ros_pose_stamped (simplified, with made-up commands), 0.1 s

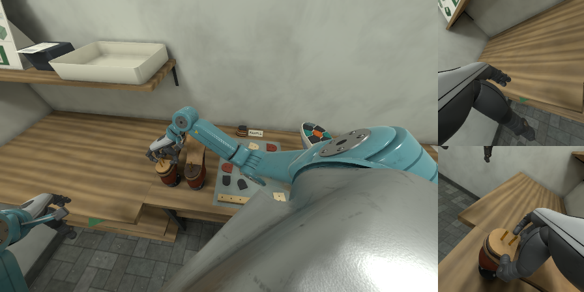R 495 -112 144, -16 18 -97, 77 64 -1, 30, tips 15 17 109, 16 79 109, 6 45 63. L 482 184 187, 0 0 -100, -100 0 0, 96, tips 15 12 123, 21 -106 124, 4 -106 125. Base. Head -42 49. Camera 109 -52 628, 48 -44 -76, -67 -74 0
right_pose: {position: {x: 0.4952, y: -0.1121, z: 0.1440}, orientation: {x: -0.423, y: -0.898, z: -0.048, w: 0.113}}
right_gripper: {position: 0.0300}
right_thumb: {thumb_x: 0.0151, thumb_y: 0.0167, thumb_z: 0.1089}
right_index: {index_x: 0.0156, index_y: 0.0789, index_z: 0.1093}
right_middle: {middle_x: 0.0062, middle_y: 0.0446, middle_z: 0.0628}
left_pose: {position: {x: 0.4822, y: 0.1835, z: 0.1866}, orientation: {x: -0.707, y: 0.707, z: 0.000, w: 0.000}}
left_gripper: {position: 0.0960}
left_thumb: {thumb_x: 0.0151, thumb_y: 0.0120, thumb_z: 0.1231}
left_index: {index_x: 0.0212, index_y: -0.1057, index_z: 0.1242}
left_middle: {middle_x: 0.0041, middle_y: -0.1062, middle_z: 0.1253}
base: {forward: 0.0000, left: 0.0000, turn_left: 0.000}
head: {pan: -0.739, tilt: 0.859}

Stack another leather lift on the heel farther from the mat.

right_pose: {position: {x: 0.4953, y: -0.1120, z: 0.1441}, orientation: {x: -0.423, y: -0.898, z: -0.048, w: 0.113}}
right_gripper: {position: 0.0151}
right_thumb: {thumb_x: 0.0161, thumb_y: 0.0323, thumb_z: 0.1039}
right_index: {index_x: 0.0183, index_y: 0.0630, index_z: 0.1038}
right_middle: {middle_x: 0.0063, middle_y: 0.0446, middle_z: 0.0627}
head: {pan: -0.737, tilt: 0.859}
